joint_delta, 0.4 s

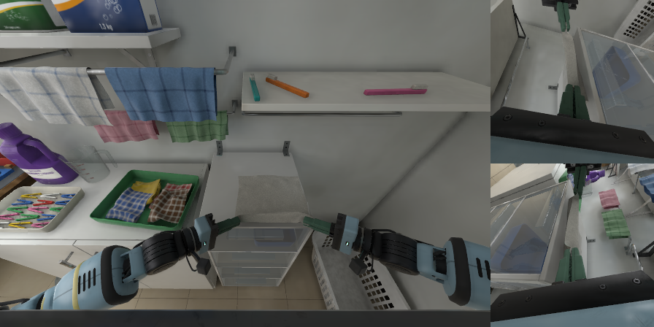R joints 59 75 -83 122 37 13 107, 397 -192 926, 51 83 -25, 12 21 97, 2. L joints 36 45 -56 125 27 -18 102, 398 30 924, 50 -83 -24, -12 21 -97, 2. Torso joints 472. Base. Head 0 43. Camera 152 0 1397, 73 0 -68, 0 -100 0

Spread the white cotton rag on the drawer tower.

R428483524477524524433498 L456494497474475539481498 B500500500 E499500
